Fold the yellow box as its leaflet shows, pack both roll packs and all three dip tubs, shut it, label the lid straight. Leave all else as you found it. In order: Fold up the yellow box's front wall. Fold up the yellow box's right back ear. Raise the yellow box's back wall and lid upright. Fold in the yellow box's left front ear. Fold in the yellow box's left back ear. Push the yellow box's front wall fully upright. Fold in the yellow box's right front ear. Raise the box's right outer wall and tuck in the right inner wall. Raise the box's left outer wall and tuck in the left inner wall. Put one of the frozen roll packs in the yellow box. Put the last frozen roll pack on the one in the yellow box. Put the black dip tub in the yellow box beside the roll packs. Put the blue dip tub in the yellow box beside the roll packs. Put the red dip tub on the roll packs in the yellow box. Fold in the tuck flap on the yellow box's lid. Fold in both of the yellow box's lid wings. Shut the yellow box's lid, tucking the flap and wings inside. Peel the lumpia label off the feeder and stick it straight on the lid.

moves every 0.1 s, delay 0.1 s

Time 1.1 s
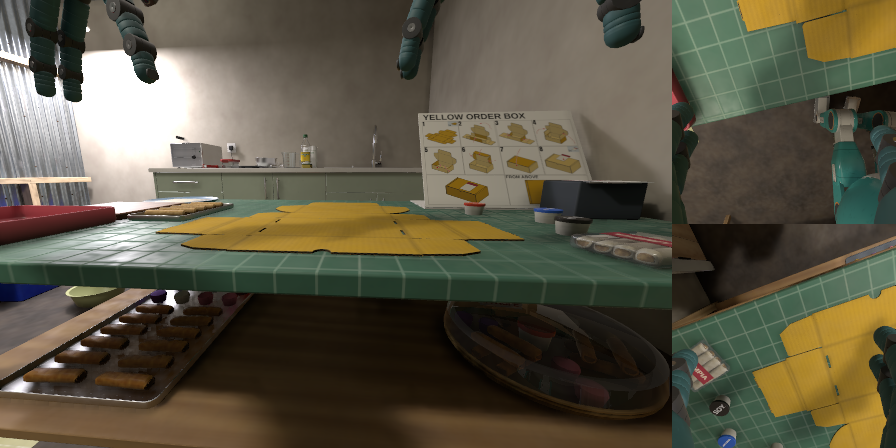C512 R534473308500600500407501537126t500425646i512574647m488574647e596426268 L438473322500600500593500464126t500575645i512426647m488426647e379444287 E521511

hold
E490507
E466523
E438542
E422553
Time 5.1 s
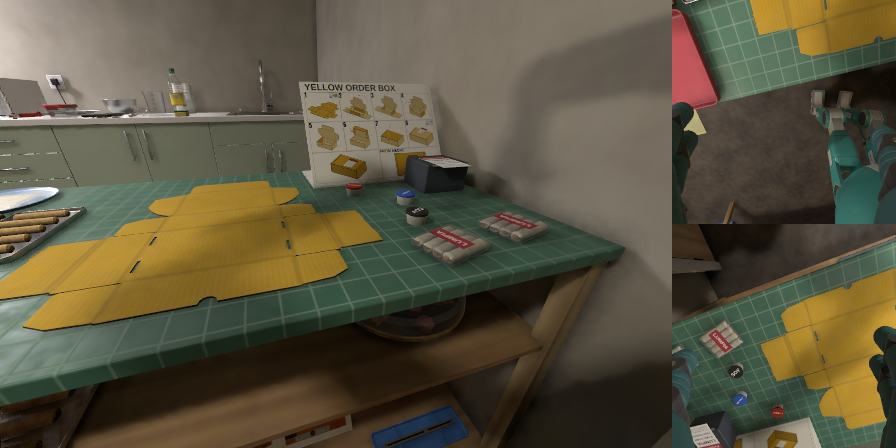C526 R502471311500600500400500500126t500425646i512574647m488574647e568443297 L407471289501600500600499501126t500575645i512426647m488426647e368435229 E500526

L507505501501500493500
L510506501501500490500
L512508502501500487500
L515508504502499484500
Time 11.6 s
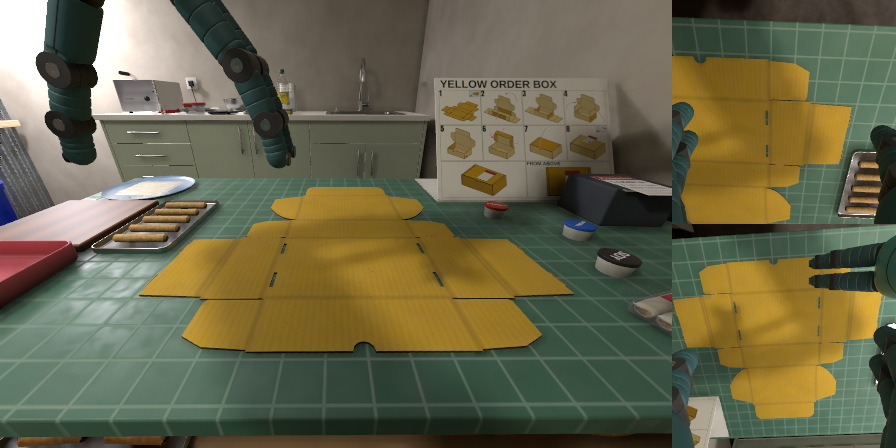C526 R502471311501600499400501500126t500425646i512574647m488574647e568443296 L472505299502600505400502500126t500575645i512426647m488426647e399464286 E500526

hold
hold
hold
hold
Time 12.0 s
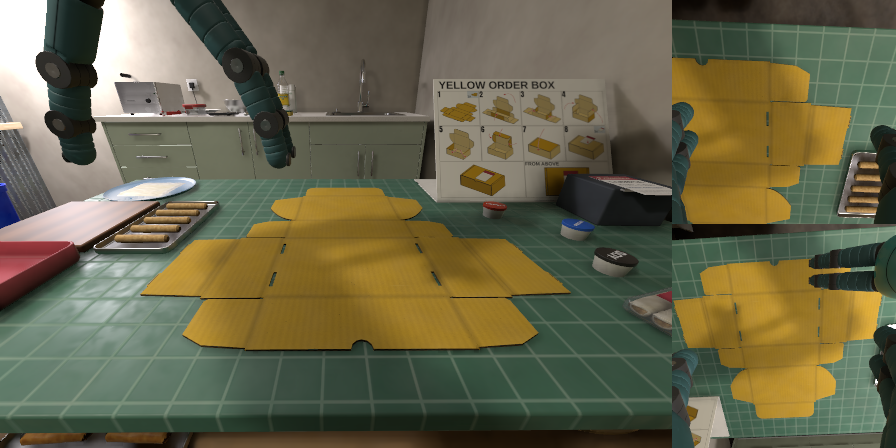C526 R502471311500600500400500500126t500425646i512574647m488574647e568443297 L472505299502600505400502500126t500575645i512426647m488426647e399464287 E500526

hold
hold
hold
hold
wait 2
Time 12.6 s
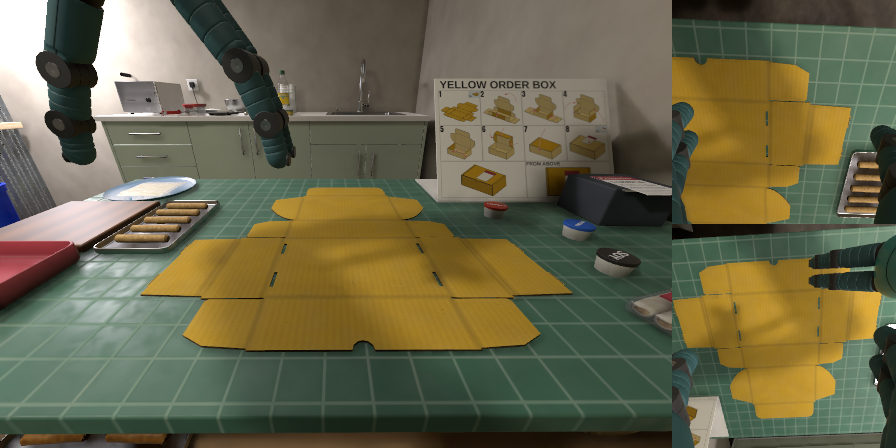C526 R502471311500600500400500500126t500425646i512574647m488574647e568443297 L472505299502600505400502500126t500575645i512426647m488426647e399464287 E500526

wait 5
Lt500502499i500498499m500498499
Lt500509495i500491496m500491496
Lt500518488i500481489m500481489
Lt500524483i500476485m500476485
Lt500520484i500479485m500479485
Li500487490m500487490
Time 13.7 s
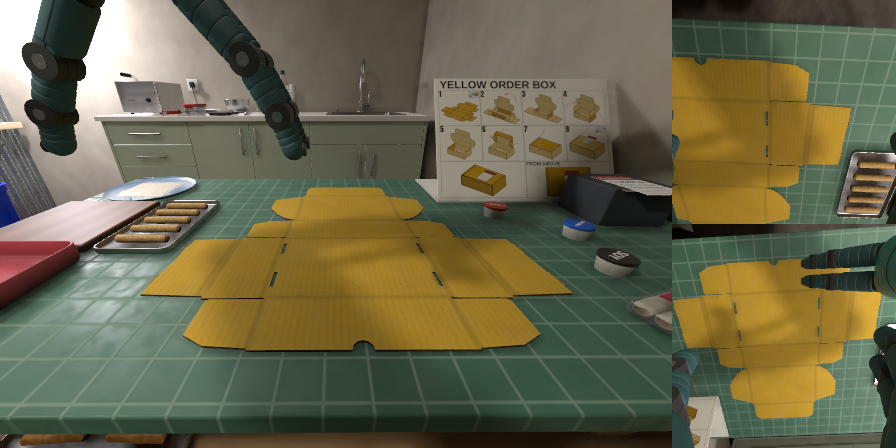C526 R502471311500600500400500500126t500425646i512574647m488574647e568443297 L472505299502600505400502500126t500595633i512407636m488407636e399464287 E500526

Lt500504495
hold
hold
R508512496501490499500t500508500i500492500m500492500e513500498 L507507508e505494503
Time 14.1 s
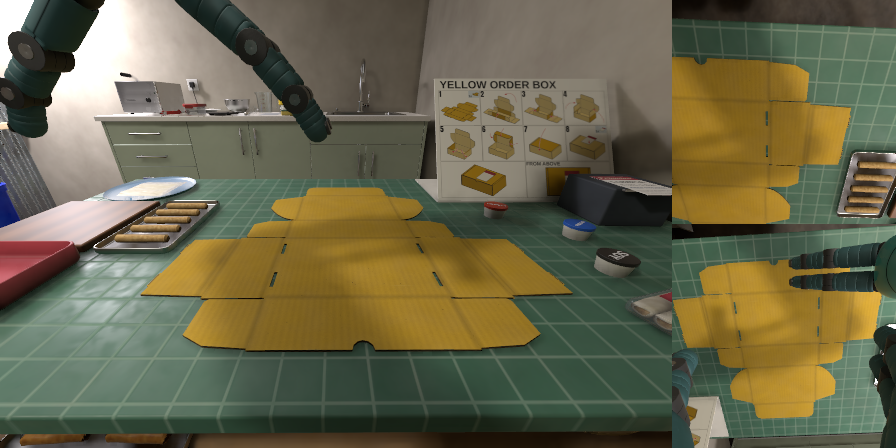C526 R502471311500600500400500500126t500425646i512574647m488574647e568443297 L472505299502600505400502500126t500601626i512398629m488398629e399464287 E500526

R516525491501480499500t500512500i500488500m500488500e527499495 L514514518e512495507
R524536488501471499500t500511500i500489500m500489500e538496491 L520519526
R529545485502464498500t500509499i500490499m500490499e542497488 L525523531
R532549483502461498500t500507500i500489500m500489500e540509489 L527526534
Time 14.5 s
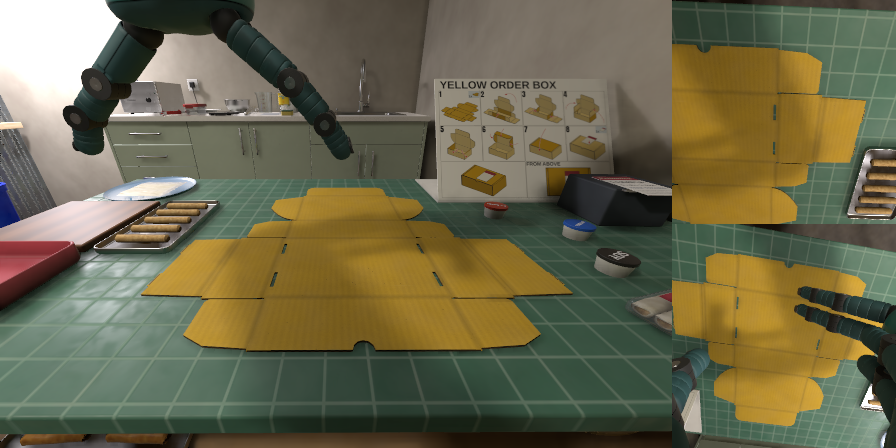C526 R510483307502600502406503465108t500437646i512562647m488562647e583442294 L479511308502600505400502500126t500601626i512398629m488398629e407465291 E500526

R532549482502460498500t500506500i500489500m500489500 L528527536
R532550482502460498500t500506500i500488500m500488500 L529528537
R532549483502460498500t500507500i500489498m500489498 L529527538
R532549483502460497500t500507499i500489493m500489493 L528527536
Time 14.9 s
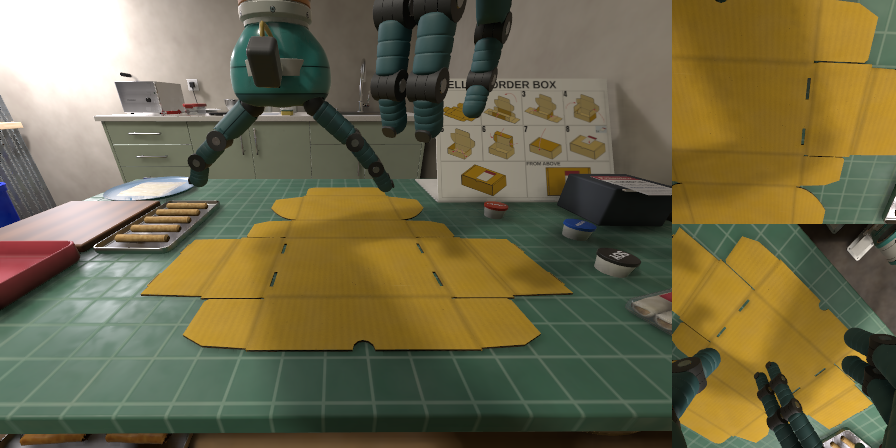C526 R524505299502600507444507418087t500445646i512549647m488549647e599454289 L492523324501600504400501500126t500601626i512398629m488398629e422472297 E500526

R531547483502462497500t500508500i500488488m500488488 L526525533
R526539486501468498500t500508498i500489486m500489486 L522521528
R519529489501476499500t500509494i500496493m500496493 L517515521
R510516494501486499500t500509492i500497495m500497495 L509508512
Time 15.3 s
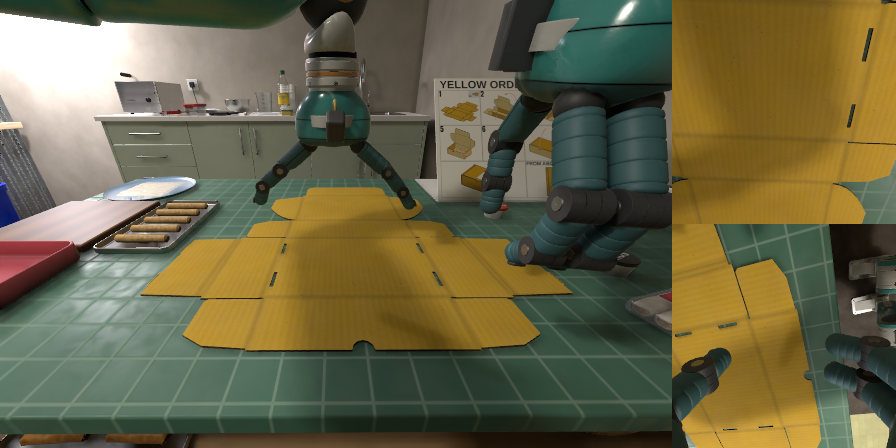C526 R536524293500599510493510401062t500454645i512533634m488533634e611462281 L502533338501600505400501500126t500601626i512398629m488398629e437476298 E500526

Rt500510488
Rt500505494i500499498m500499498
Rt500503495
R500500500t500502496
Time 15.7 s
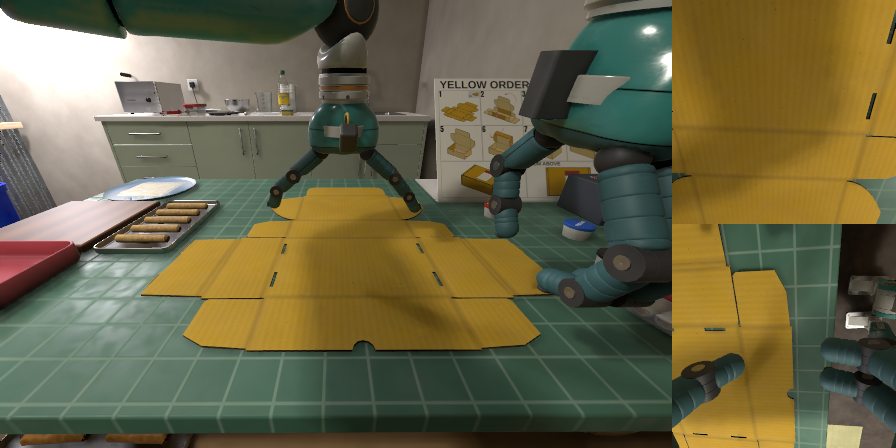C526 R538526292500599511501511401050t500464634i512532631m488532631e612463280 L503535340502600505400502500126t500601626i512398629m488398629e438476298 E500526

Rt500503498i500499499m500499499 L501502500
Rt500499501i500500499m500500499 L502512499
Rt500501500 L502523499
Rt500501498i500501500m500501500 L503528498
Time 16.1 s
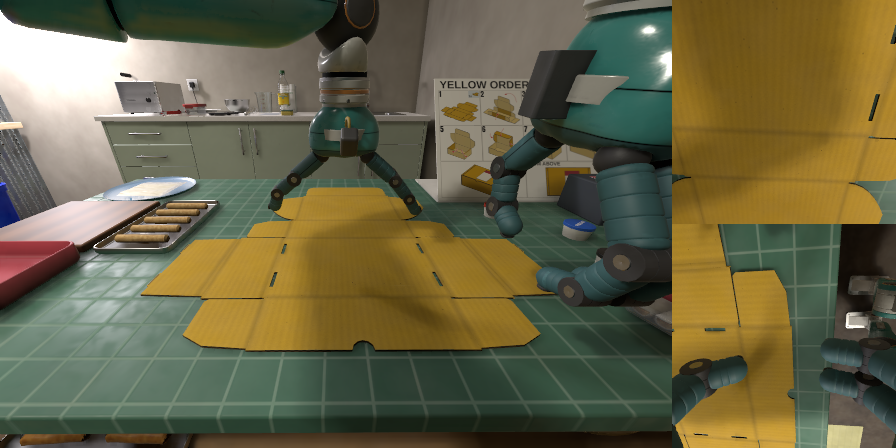C526 R538526292500599511501511401049t500466632i512531630m488531630e612463280 L504538340502600506400502500126t500601626i512398629m488398629e438479298 E500526

L503526498
L501520499
L500514500
L500509500
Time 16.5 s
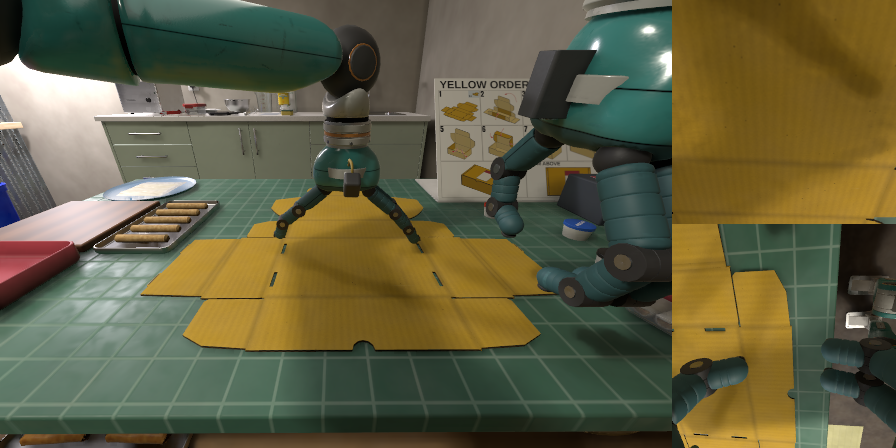C526 R538526292500599511501511401048t500467630i512532630m488532630e612463280 L504548339502600505400502500126t500601626i512398629m488398629e440484297 E500526

L500506500
L500503500
hold
hold
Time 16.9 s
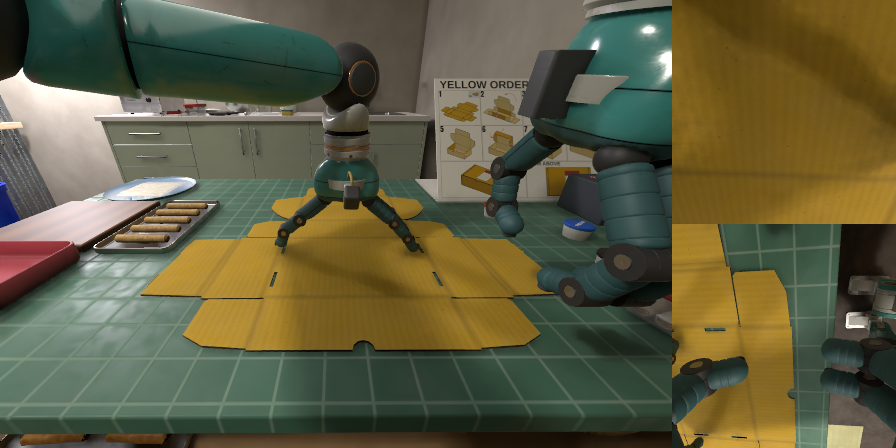C526 R538526292500599511501511401048t500467630i512532630m488532630e612463280 L504551339502600506400502500126t500601626i512398629m488398629e440485296 E500526

hold
L500501500
hold
L500502500
L500502500
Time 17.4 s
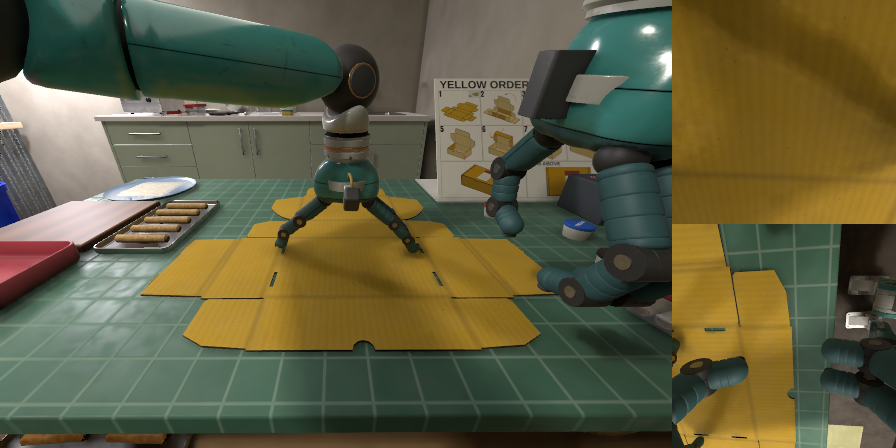C526 R538526292500599511501511401048t500467630i512532630m488532630e612463280 L504551339502600506400502500126t500601626i512398629m488398629e440485296 E500526

hold
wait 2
L500501500
L500502500
L500502500
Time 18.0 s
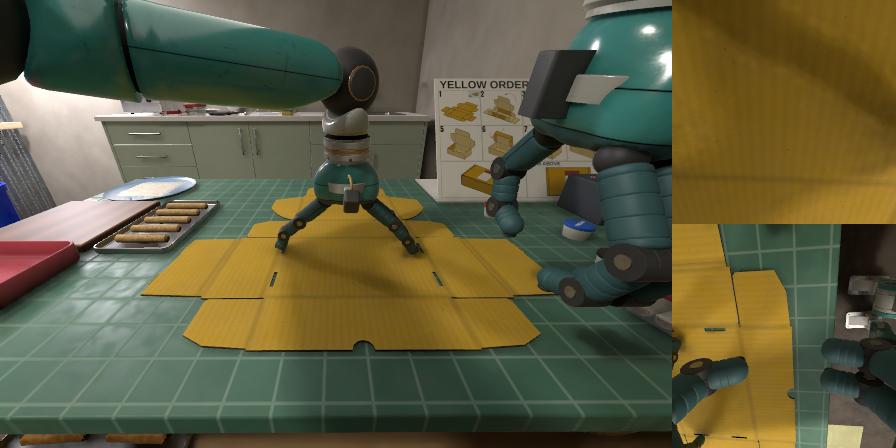C526 R538526292500599511501511401048t500467630i512532630m488532630e612463280 L504552339502600506400502500126t500601626i512398628m488398629e440486296 E500526

L500502500
hold
hold
R490509502 L500503500
R479519504 L500505500t500501499
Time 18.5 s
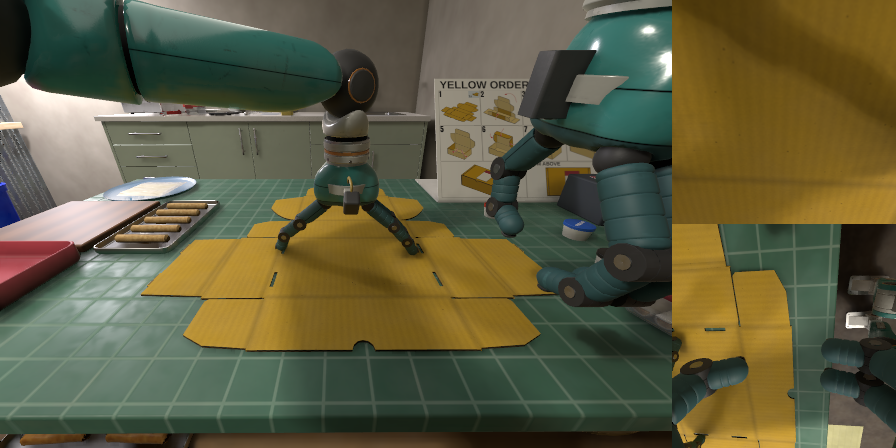C526 R537527292500599511500511401048t500467630i512532630m488532630e611464282 L504552339502600506400502500126t500601626i512397628m488398628e440486296 E500526

R470528505 L500507500
R466531505 L500509500
R469528505 L500511500t500501500
R476521505 L500512499i500501501
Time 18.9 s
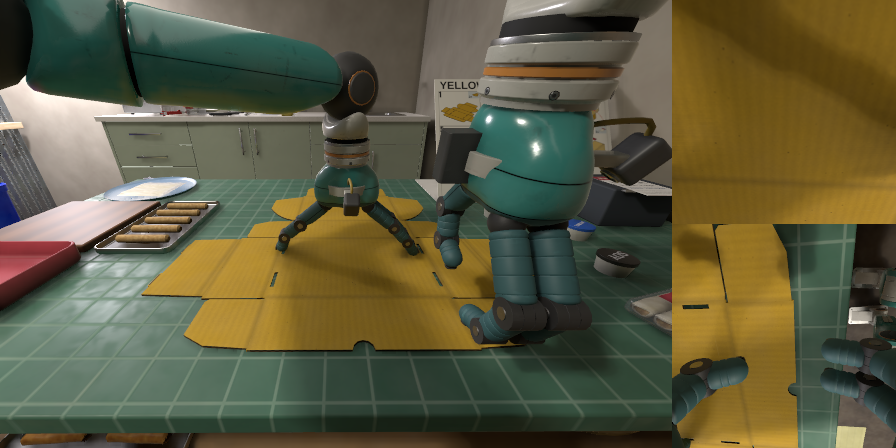C526 R524539294500599510501510401048t500467630i512532630m488532630e597475290 L505553340502600506400502500126t500602625i512397628m488397628e441486296 E500526

R487512503
L499512499
Li500502501
Lt500499501
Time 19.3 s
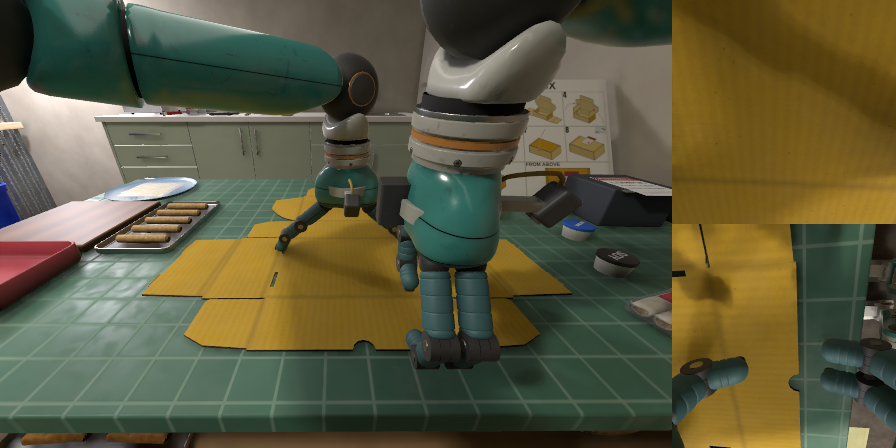C526 R519544294500599511501511401048t500467630i512532630m488532630e593478292 L505553340502600506400502500126t500603625i512397628m488397628e440486296 E500526

Lt500498501i500502501
Li500501501
hold
R501499503 Lt500498501
Lm500501501
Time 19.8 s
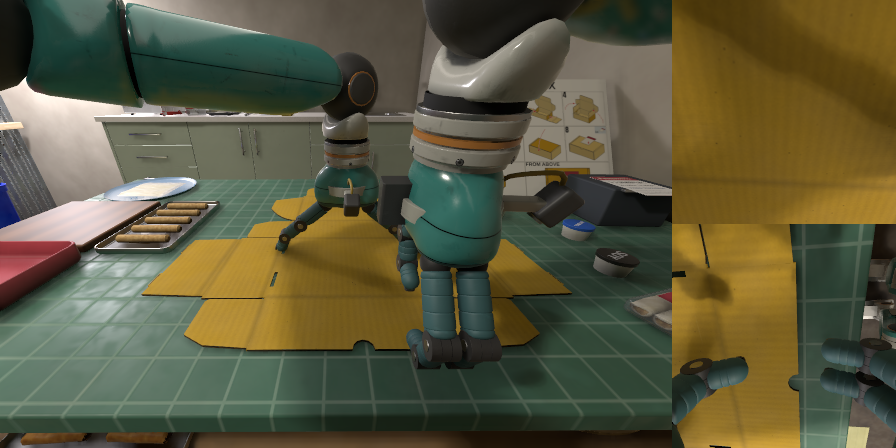C526 R519544294500599511501511401048t500467630i512532630m488532630e594478292 L505553340502600506400502500126t500602625i512397628m488397628e440486296 E500526

R500500502
Li500503502
L500512500499500500500t500499501
R501506502 Lm500502502
R502516505501500500500 L500513499i500503502
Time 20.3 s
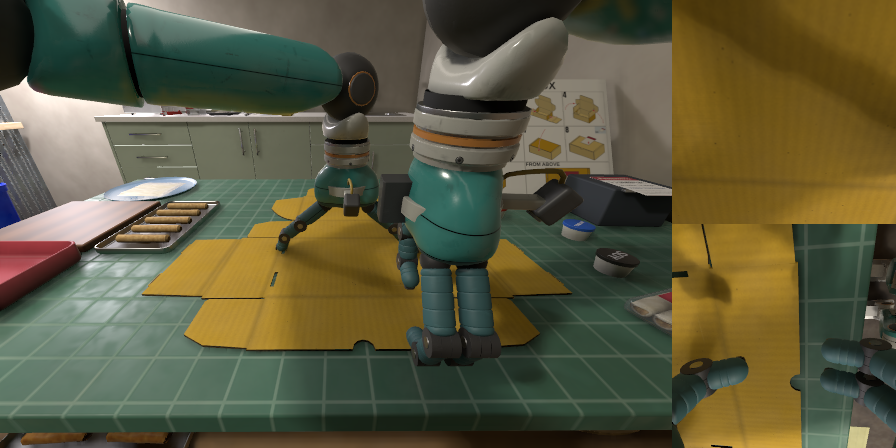C526 R519544295500599511501511401048t500467630i512532630m488532630e594478291 L505553340502600506400502500126t500602625i512397628m488397628e441486297 E500526

R502519506 L499514499
R501515504501500500500 L499516499m500502501
R500511502
R500508502 L499517499
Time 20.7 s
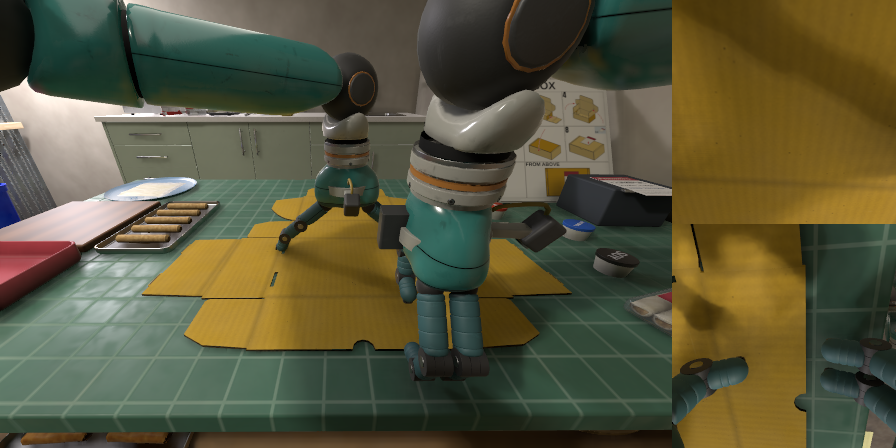C526 R520551296500599512501512401048t500467630i512532630m488532630e594482291 L505553340502600506400503500126t500603625i512397628m488397628e441487297 E500526

R501505502 Lt500498502
R501503502
Lt500497502
hold
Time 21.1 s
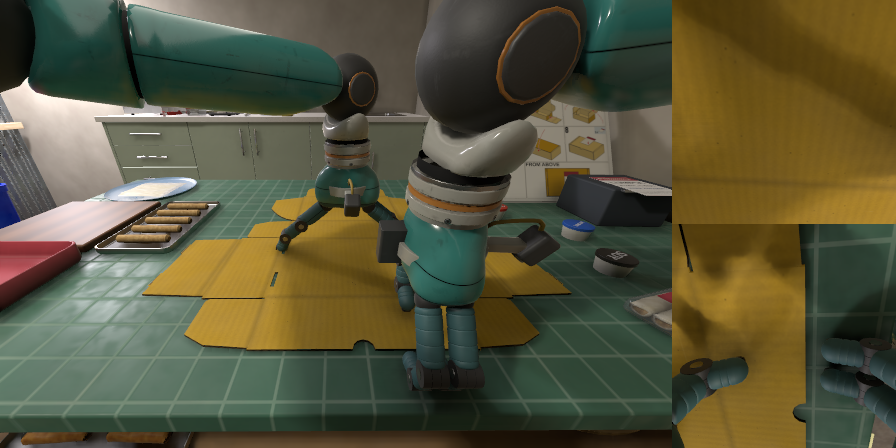C526 R520553296500599513501513401048t500467630i512532630m488532630e594483291 L505553340503600506400503500126t500603625i512398629m488398629e441487297 E500526

hold
R500501501
R500502502 Lt500497502
R500502502
R500502502 Lt500496502
hold
Ri500500501m500500501 Lt500496503m500501500
